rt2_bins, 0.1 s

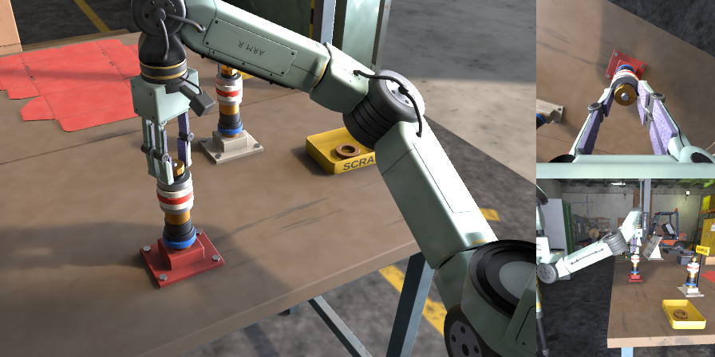R 745 38 208, 0 0 -100, 2 100 0, 39. Camera 214 524 687, 47 -66 -58, -80 -60 2

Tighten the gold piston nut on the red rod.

0 128 128 128 128 128 166 255
